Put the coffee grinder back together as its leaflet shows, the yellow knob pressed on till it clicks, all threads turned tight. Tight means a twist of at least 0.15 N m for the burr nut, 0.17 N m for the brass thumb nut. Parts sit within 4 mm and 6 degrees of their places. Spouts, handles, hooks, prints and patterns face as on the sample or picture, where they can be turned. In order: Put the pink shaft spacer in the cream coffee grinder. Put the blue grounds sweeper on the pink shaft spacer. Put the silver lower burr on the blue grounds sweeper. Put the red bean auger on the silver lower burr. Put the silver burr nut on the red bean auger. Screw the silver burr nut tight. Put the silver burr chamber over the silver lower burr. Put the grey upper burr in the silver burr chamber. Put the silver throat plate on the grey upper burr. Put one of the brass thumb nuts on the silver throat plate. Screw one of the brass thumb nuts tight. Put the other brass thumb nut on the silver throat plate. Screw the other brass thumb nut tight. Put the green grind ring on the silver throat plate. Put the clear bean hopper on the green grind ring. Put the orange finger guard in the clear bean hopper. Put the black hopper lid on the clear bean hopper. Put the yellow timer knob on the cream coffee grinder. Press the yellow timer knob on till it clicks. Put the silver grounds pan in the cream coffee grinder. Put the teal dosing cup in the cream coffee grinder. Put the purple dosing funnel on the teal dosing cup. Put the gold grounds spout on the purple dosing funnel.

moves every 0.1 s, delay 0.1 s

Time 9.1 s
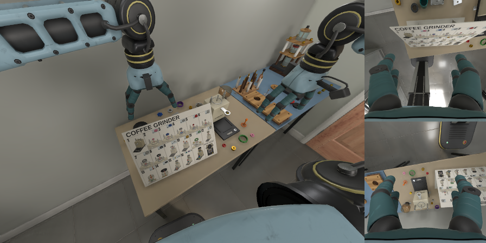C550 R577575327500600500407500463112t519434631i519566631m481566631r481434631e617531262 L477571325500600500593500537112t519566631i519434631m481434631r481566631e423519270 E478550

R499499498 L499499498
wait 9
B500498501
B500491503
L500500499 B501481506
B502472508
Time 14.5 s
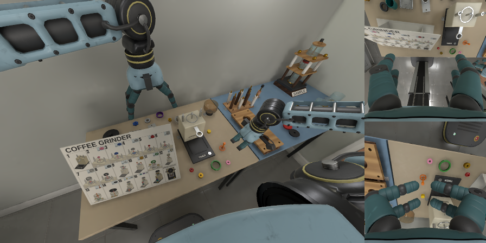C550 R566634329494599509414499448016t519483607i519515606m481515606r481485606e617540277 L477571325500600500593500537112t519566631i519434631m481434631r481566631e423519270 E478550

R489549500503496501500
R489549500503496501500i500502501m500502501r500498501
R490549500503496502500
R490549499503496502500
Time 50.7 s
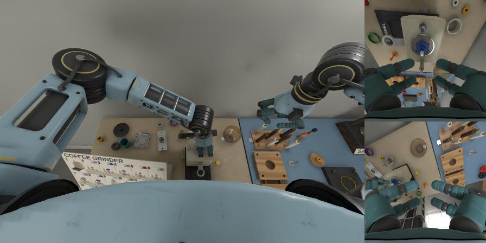C562 R574600304499600500594501465020t519482609i519518609m481518609r481482609e626549248 L522641299518598501494500600035t519526610i519475610m481475610r481525610e444556307 E500562

L454497540500472500500
L450503544500470500500
L448511545500469501500
L449520543500470501500
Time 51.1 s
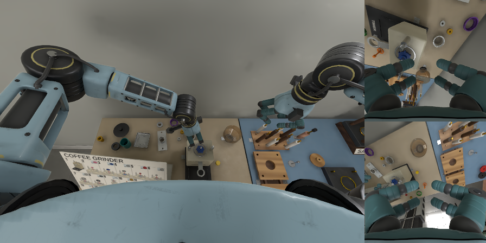C562 R574600304499600500594501465020t519482609i519518609m481518609r481482609e626549247 L509640312518598506466501594035t519526610i519475610m481475610r481525610e432554307 E500562

L451529541500471501500e473511493
L454536539500473501500e479515493
L456542537500474500500e487520494
L458545536501475500500
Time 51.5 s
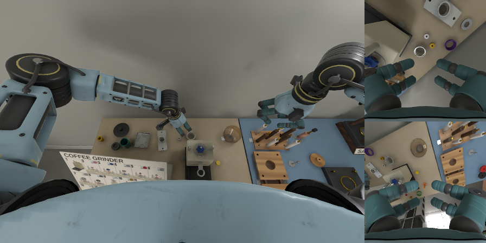C562 R574600304499600500594501465020t519482609i519518609m481518609r481482609e626549247 L495649325514598510439501579035t519526610i519475610m481475610r481525610e422556305 E500562

L457547536501475501500
L458548535501475501500
L458548535501475500500
L459548535501475500500
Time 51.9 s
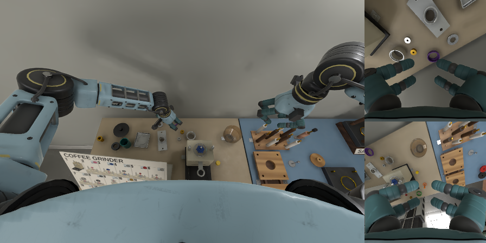C562 R574600304499600500594501465020t519482609i519518609m481518609r481482609e626549247 L482664336511599513420501560035t519526610i519475610m481475610r481525610e420564303 E500562

L459547535501476500500
L462544532501477500500
L466540529501480500500
L474531522501484501500
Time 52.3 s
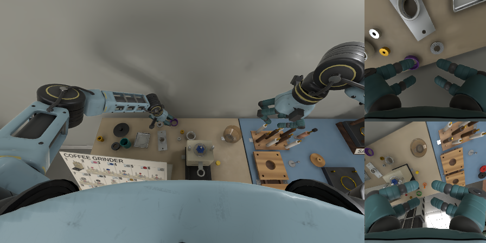C562 R574600304499600500594501465020t519482609i519518609m481518609r481482609e626549247 L470678347507599515408501538035t519526610i519475610m481475610r481525610e421573300 E500562

L482522516501489500500
L490512509501493500500
hold
hold
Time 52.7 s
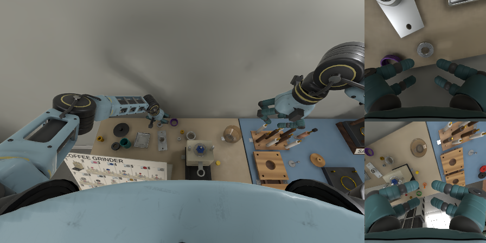C562 R574600304499600500594501465020t519482609i519518609m481518609r481482609e626549247 L464685352505599516404500526035t519526610i519475610m481475610r481525610e425580298 E500562

hold
L499499499
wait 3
L500504499
L500509499
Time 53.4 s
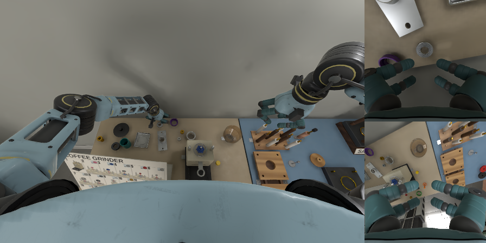C562 R574600304499600500594501465020t519482609i519518609m481518609r481482609e626549247 L464685353505598517403500526035t519526610i519475610m481475610r481525610e426580298 E500562

L501517500500501500500
L502522500
L502523500
L501521499
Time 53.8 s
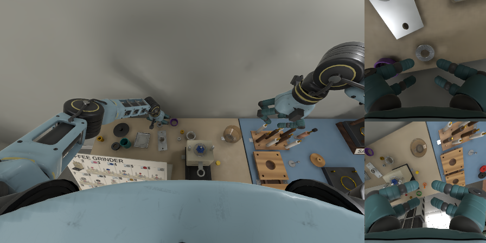C562 R574600304499600500594501465020t519482609i519518609m481518609r481482609e626549247 L464691353505599516404500526035t519526610i519475610m481475610r481525610e429584297 E500562

L499515499
L499510499
hold
hold
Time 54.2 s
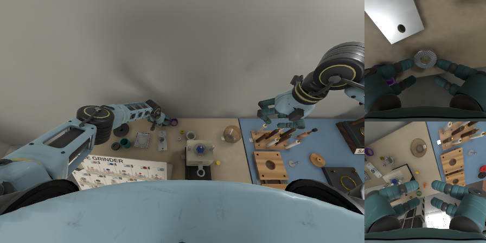C562 R574600304499600500594501465020t519482609i519518609m481518609r481482609e626549247 L464696353505599517404500527035t519526610i519475610m481475610r481525610e436589294 E500562

hold
hold
hold
Lt500489499i500511499m500511499r500489499
hold
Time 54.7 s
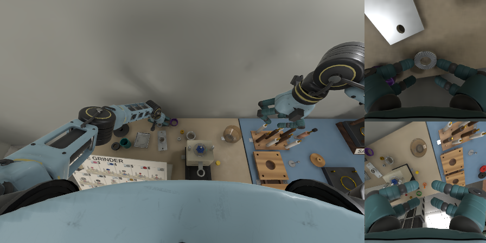C562 R574600304499600500594501465020t519482609i519518609m481518609r481482609e626549247 L465696353505598517404500527034t519525610i519475610m481475610r481525610e436589294 E500562

Lt500496499i500504499m500503499r500496499
Lt500497497i500506496m500502498r500498498
Lt500496496i500508495m500502497r500498497
Lt500494497i500509495m500505497r500496497
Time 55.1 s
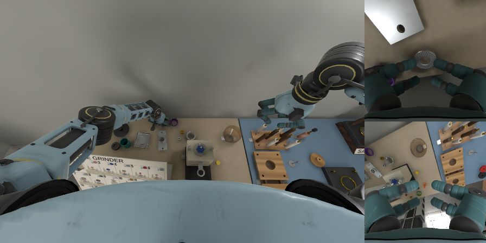C562 R574600304499600500594501465020t519482609i519518609m481518609r481482609e626549247 L465696353505598517404500527026t519521610i519478610m481483608r481517608e436589294 E500562

Lr500496498
R499499498 Lt500493496i500510495m500504498r500496498
hold
hold
hold
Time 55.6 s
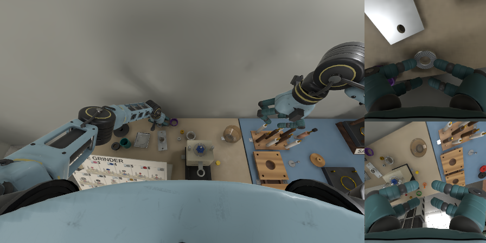C562 R574600304499600500594501465020t519482609i519518609m481518609r481482609e626549247 L465696353505598517404500527026t519521609i519479610m481488605r481512605e436589294 E500562

L499499499i500511494
L499498499
hold
L499497499
L499496498
L500493498
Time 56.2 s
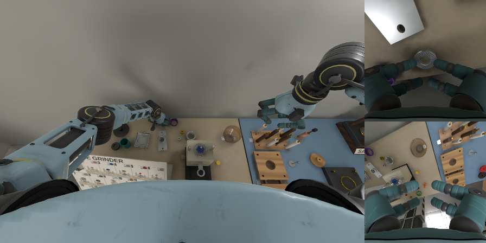C562 R574600304499600500594501465020t519482609i519518609m481518609r481482609e626549247 L465696353505598517404500526026t519521609i519479610m481489605r481512605e436589294 E500562

L501487497500501501500
L505478494500504500500
L511468488500507500500e475471514
L519458480500512500500
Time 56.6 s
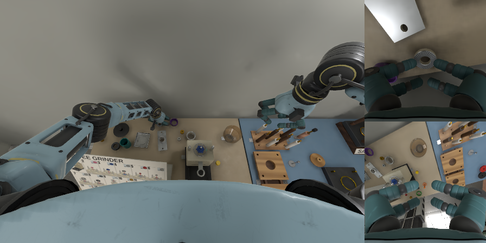C562 R574600303499600500594501465020t519482609i519518609m481518609r481482609e626549247 L465692353504598517404500528026t519521609i519479610m481489605r481512605e432586296 E500562

L527451471500517500500
L533447465499522500500
L537446461499524500500
L539445460499525500500t500495499i500506498m500502500r500498500
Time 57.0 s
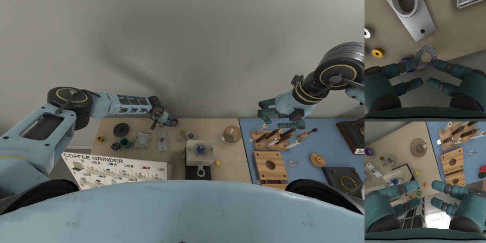C562 R574600303499600500594501465020t519482609i519518609m481518609r481482609e626549247 L474677345507598516411499545013t519516607i519487606m481489605r481512605e422572301 E500562

L541445459499526500500m500503500r500497500
L535452465499523500500t500502503i500497505m500497504r500503504e499471507
L523468476t500501501i500500502m500500502r500500502e501479505
Lt500501502i500497503m500497503r500503503
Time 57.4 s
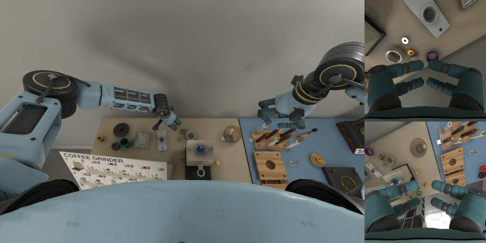C562 R574600304499600500594501465020t519482609i519518609m481518609r481482609e626549247 L485663334510598514423499564007t519513607i519490606m481490606r481510606e421564303 E500562

L504494494i500498502m500498502r500502502
hold
Lt500500501
Rt500498500i500502500m500502500r500498500 L499499499
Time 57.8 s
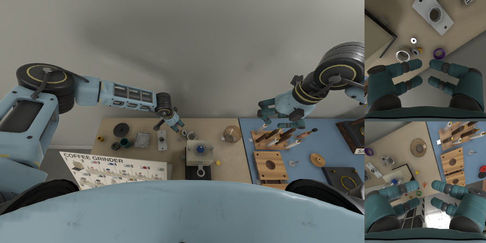C562 R574600304499600500594501465020t519482609i519518609m481518609r481482609e626549247 L488659331511599512428500569011t519514609i519487609m481487609r481513609e421562304 E500562

R496502500500502500500t500492501i500508501m500508501r500492501 L496497498500502500500
R492505501499504500500 L492494496500506500500
R483512505498510500500i500505500 L484486493499514500500
R472520510497516501500 L475477489499523501500
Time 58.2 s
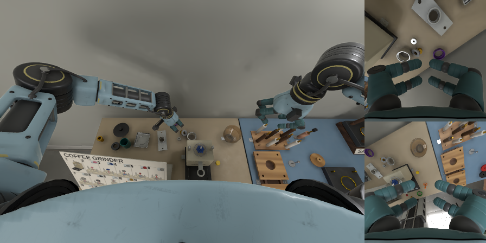C562 R573601304499600500593501463033t519475610i519524610m481524610r481476610e626549248 L486658331512599512430500571011t519514609i519487609m481487609r481513609e420561304 E500562

R461528515496522502500m500501500r500499500 L464467485498532502500
R452535518495528503500 L456460482498539503500
R446540520495531504500 L451455479498544504500
R443542520495533504500 L449453478498546504500e453465472
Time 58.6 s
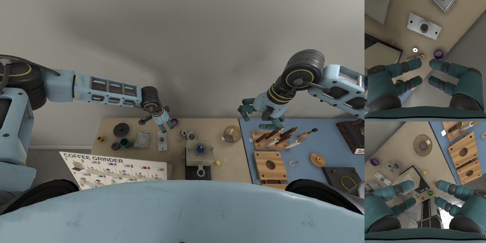C562 R562610309496600495582500442035t519474610i519525610m481525610r481475610e623556260 L476648327513599507457499590011t519514609i519487609m481487609r481513609e410554300 E500562

R443543521495534505500 L449452477499548504500e457467469
R443543521496534506500 L449451477499548504500
R443544521497534506500 L449451476499548504500
R443544521498534507500 L449451476500548505500e456489452
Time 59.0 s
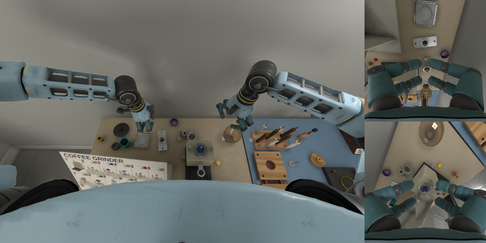C562 R545623315489599492556499417035t519474610i519525610m481525610r481474610e614567274 L461633320510599501505499600011t519514609i519487609m481487609r481513609e396544291 E500562

R443544521498534507500 L448452476500548505500
R443543521499534508500 L448452476501549505500
R443543521500534508500 L448452476501549504500
R444544521500534508500 L449452476502548504500
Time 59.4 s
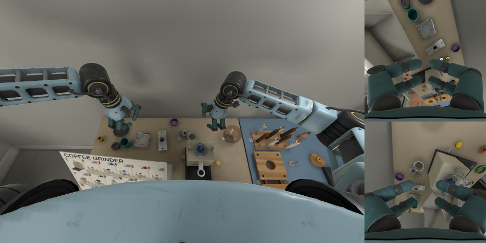C562 R527637323480598494524499403035t519474610i519525610m481526610r481474610e603578282 L445619313505600498553499585011t519514609i519487609m481487609r481513609e383541275 E500562

R444544521501535508500 L452454477502546504500
R444544521502535508500 L456458479502542504500
R448546519502533507500 L464466483501534503500
R453548517502529507500 L473475487501525502500
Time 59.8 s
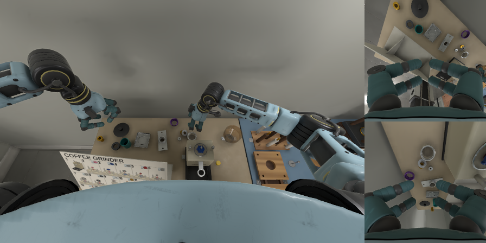C562 R510650330472596503488499401035t519474610i519525610m481526610r481474610e591587286 L430605307502600500586499551011t519514609i519487609m481487609r481513609e375544257 E500562

R464554514502523505500 L484485491500516502500
R475560510502516504500 L492492495
R486562505502510502500
R494561502
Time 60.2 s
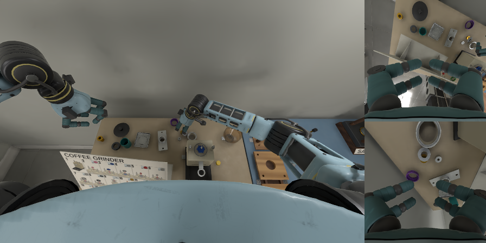C562 R498669335469594511464499407035t519474610i519525610m481526610r481474610e575597285 L425600305500600500594500534011t519514609i519487609m481487609r481513609e373547248 E500562

R499550500
R501538499
R502523499
R502512499
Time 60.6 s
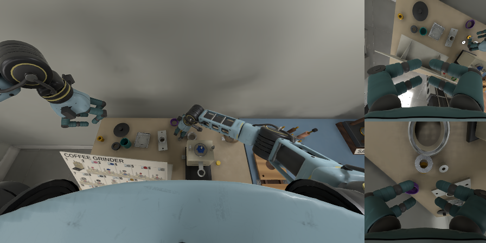C562 R497682335469594512462499408035t519474610i519525610m481526610r481474610e569600283 L425600304500600500594500534011t519514609i519487609m481487609r481513609e373547248 E500562

hold
hold
hold
hold
hold
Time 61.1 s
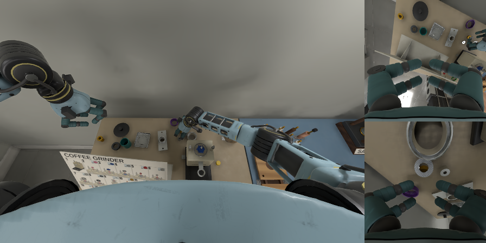C562 R497684335469594513462500408035t519474610i519525610m481526610r481474610e568601283 L425600305500600500594500534011t519514609i519487609m481487609r481513609e373547249 E500562

hold
R502499500 L502499499
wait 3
R502501499501501502500t500499501i500502501m500501501r500499501
R503504499503501505500t500498502i500503502m500503502r500497502
R506508499505502510500t500498502i500503502
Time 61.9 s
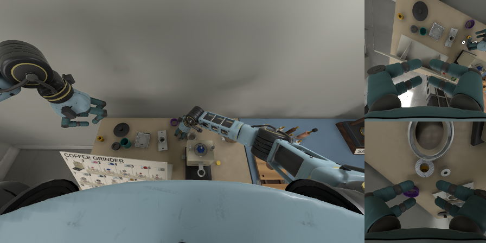C562 R498684335469594513462500408035t519474610i519525610m481526610r481474610e568601283 L425600305500600500594500534011t519514609i519487609m481487609r481513609e373547249 E500562

R507511498506503513500i500502502
R507513498506503514500m500501501r500499501 L502499498
R506514499506503513500
R504514501505502510500
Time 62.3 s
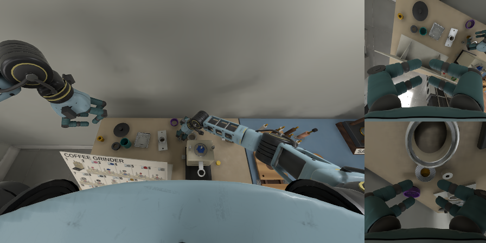C562 R499687335459589518459500409040t519472612i519528612m481528612r481472612e572603279 L425600305500600500594500534011t519514609i519487609m481487609r481513609e373547249 E500562

R501513501
R498512501
R497510501
R497507500
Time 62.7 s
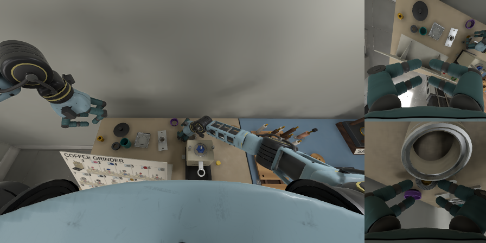C562 R499691336452585523458500409040t519472612i519528612m481528612r481472612e572605277 L425600304500600500594500534011t519514609i519487609m481487609r481513609e373547249 E500562

R498504500 L501499499
hold
hold
hold
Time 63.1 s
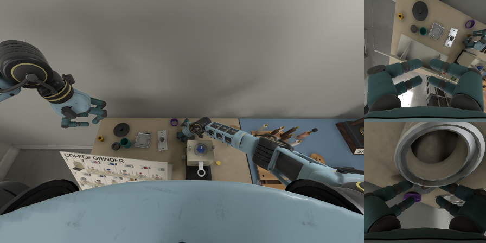C562 R498693336451584523458500409040t519472612i519528612m481528612r481472612e569605277 L425600304500600500594500534011t519514609i519487609m481487609r481513609e373547249 E500562

hold
R502498499
R502496498
R504493498500501500500
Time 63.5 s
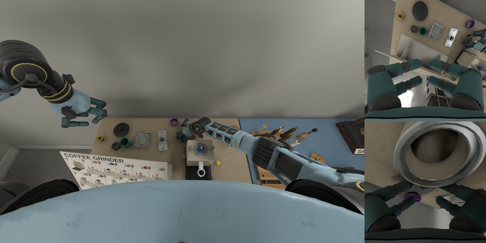C562 R498693336452584523458500409040t519472612i519528612m481528612r481472612e569605277 L425600304500600500594500534011t519514609i519487609m481487609r481513609e373547249 E500562

R504489497499503499500
R505485498498507498500e513497501
R504483498497511497500
R503481500497515495500
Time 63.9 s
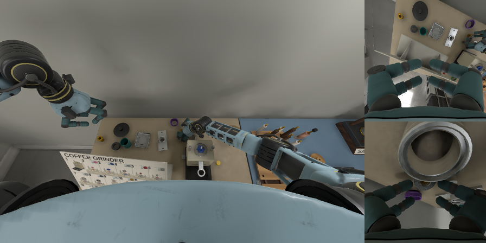C562 R499691335453585523455500411040t519472612i519528612m481528612r481472612e572605276 L425600304500600500594500534011t519514609i519487609m481487609r481513609e373547249 E500562

R502482500496519494500
R501482501496520493500
R501484502496519494500
R501487502497515495500
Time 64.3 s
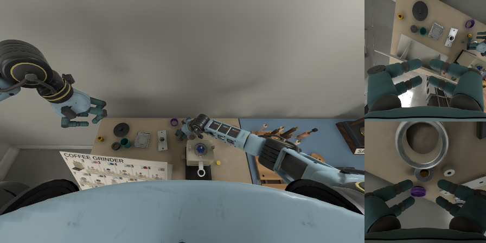C562 R500685336464589528438500421040t519472612i519528612m481528612r481472612e574605276 L425600304500600500594500534011t519514609i519487609m481487609r481513609e373547249 E500562

R500491502498511497500
R501495500499507498500
R501497499
hold
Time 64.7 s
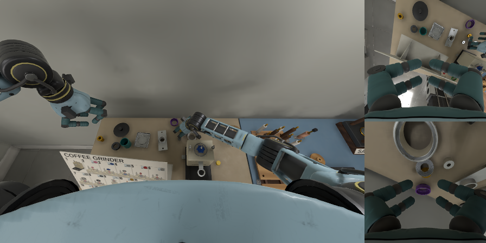C562 R500682336470591529430500429040t519472612i519528612m481528612r481472612e573605275 L425600305500600500594500534011t519514609i519487609m481487609r481513609e373547249 E500562

R501499499
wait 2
Rt500498502i500502502m500502502r500498502
Rt500490511i500510511m500510511r500490511
Rt500477517i500524517m500524517r500476517
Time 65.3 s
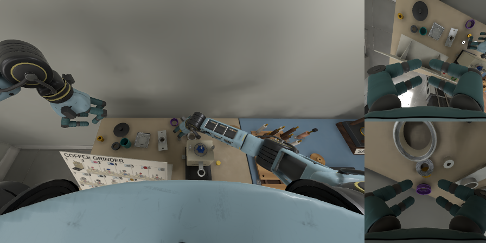C562 R500682336471591530429500430043t519471614i519529614m481529614r481471614e572605275 L425600304500600500594500534011t519514609i519487609m481487609r481513609e373547249 E500562

Rt500470515i500531516m500531516r500469516
Rt500476508i500526509m500526509r500474509
Ri500517502m500517502r500483502
Rt500494500
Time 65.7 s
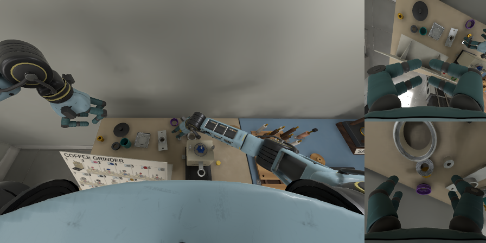C562 R500682336471591530429500430107t519438631i519561631m481561631r481439631e572605275 L425600304500600500594500534011t519514609i519487609m481487609r481513609e373547249 E500562

Ri500503500m500503500r500497500
hold
Rt500511500i500487500m500487500r500513500
Ri500488500m500488500r500512500
R501500499t500510499i500489499m500489499r500511499
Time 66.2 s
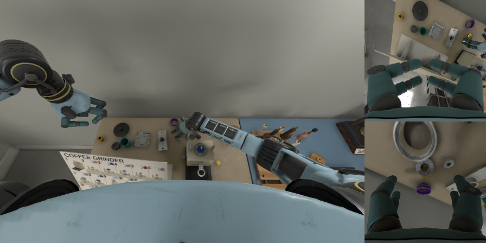C562 R500682336471591530429500430103t519441632i519560632m481560632r481440632e572605275 L425600304500600500594500534011t519514609i519487609m481487609r481513609e373547249 E500562

R501501499t500510499i500490499m500490499r500510499
R501502499501501501500t500511500i500489500m500489500r500511500
R501502499t500512500i500488500m500488500r500512500
R501502499t500512500i500488500m500488500r500512500
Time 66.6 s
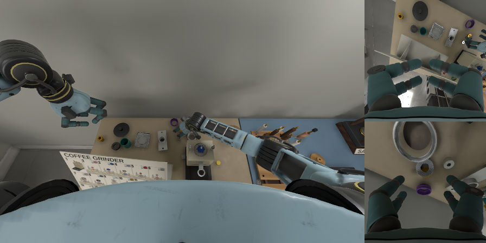C562 R500682336471591530429500430076t519454631i519547631m481547631r481453631e572605275 L425600304500600500594500534011t519514609i519487609m481487609r481513609e373547249 E500562

R502501499501501501500t500512500i500488500m500488500r500512500
R501501499501501501500t500502500i500497500m500497500r500503500
R502501499501501501500t500505499i500491499m500491499r500509499
R501502499501501501500t500501500i500498500m500498500r500502500
